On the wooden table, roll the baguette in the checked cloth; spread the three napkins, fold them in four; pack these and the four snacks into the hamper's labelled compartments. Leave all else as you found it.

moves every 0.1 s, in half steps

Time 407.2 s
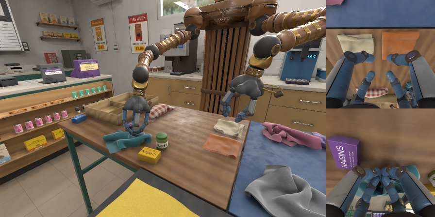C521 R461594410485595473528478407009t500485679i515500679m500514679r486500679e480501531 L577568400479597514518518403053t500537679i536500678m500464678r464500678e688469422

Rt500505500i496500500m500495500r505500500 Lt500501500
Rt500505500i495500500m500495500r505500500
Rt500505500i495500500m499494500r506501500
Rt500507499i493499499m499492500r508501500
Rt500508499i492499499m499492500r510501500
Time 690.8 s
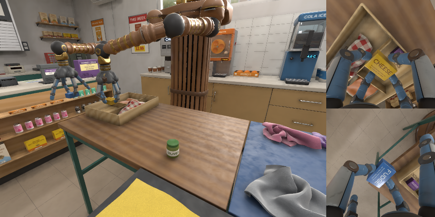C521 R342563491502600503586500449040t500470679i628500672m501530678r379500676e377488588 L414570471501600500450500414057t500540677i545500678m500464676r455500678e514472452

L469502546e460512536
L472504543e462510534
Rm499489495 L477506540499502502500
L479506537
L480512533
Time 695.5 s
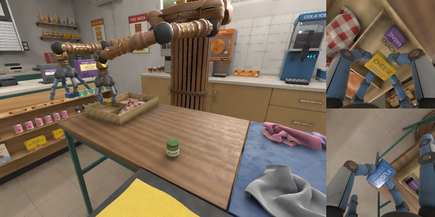C521 R343563491502600503586500449040t500470679i628500672m500530678r379500676e377488588 L403578487500600500449500414057t500540677i545500678m500464676r455500678e502479464

L504526506
L504526506
L507526505
L505524504
L504520501
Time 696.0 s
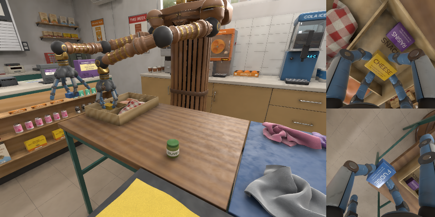C521 R343563491502600503586500449040t500470679i628500672m500530678r379500676e377488588 L404586488500600500449500414057t500540677i545500678m500464676r455500678e501483466

L504518501
L502516501
L502514501
L504512501
L504508501
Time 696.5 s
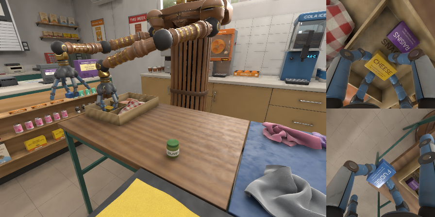C521 R343563491502600503586500449040t500470679i628500672m500530678r379500676e377488588 L404591488500600500449500414057t500540677i545500678m500464676r455500678e501486468

L504504501
hold
L504500501t500502500i494500498m500497500r506500498
Lt500505501i499500500m500492502r501500500
Lt500507502i503500501m500489503r497500501
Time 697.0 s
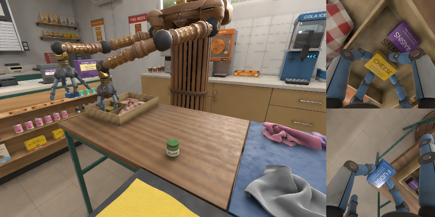C521 R343563491502600503586500449040t500470679i628500672m500530678r379500676e377488588 L404592488500600500449500414065t500544677i546500679m500459677r454500678e501487468

Lt500506502i504500501m500490503
Lm500494501r497500500
Li502500500r499500500
hold
hold
L502496501499500502500
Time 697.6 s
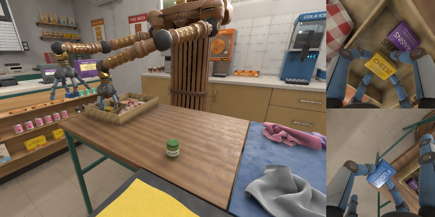C521 R343563491502600503586500449040t500470679i628500672m500530678r379500676e377488588 L404592488500600500449500414077t500548679i549500679m500451679r451500679e501487468

L502496501497500503500
L504494500494500504500e495490502
L504492500491500505500
L503490499486500507500
L501490498486500509500
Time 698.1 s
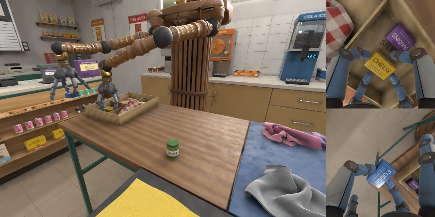C521 R343563491502600503586500449040t500470679i628500672m500530678r379500676e377488588 L403590488495599491449489415077t500548679i549500679m500451679r451500679e501483466

L500492496486500507500
L499492493486500507500
L499494493491500507500
L499496491494500504500
L497498490
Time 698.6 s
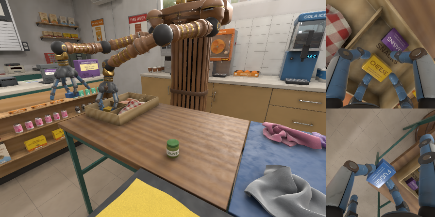C521 R343563491502600503586500449040t500470679i628500672m500530678r379500676e377488588 L402589485489598482450479416077t500548679i549500679m500451679r451500679e501481466

L496498490
L496498488
L496498488
Rt500508496m500490496 L496498490
L497498490
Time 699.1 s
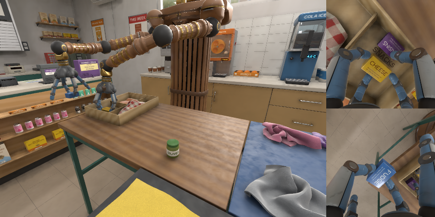C521 R343563491502600503586500449040t500470678i628500672m500530679r379500676e377488588 L400589482490598482450479416078t500548679i549500679m500451679r451500679e501481466

L499496493
L500496496
hold
hold
L504496501
L504492501e493496506
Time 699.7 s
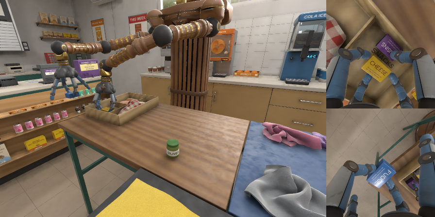C521 R343563491502600503586500449040t500470678i628500672m500530679r379500676e377488588 L399589481489598482450479416078t500548679i549500679m500451679r451500679e501481466

L505486504
L506480507503500499500
L506474507
L505470504
L504464500503500499500
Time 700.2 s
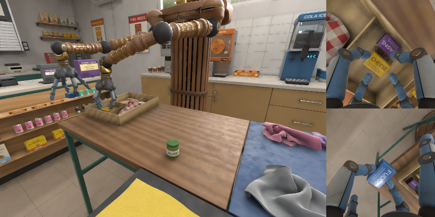C521 R343563491502600503586500449040t500470678i628500672m500530679r379500676e377488588 L400584482490598483450480416078t500548679i549500679m500451679r451500679e501478465

L506458496505500498500
L509454493506500496500e502482494
L511452489506500496500e502478494
L512456486506500496500e505484493
L517468483506500496500e508492490
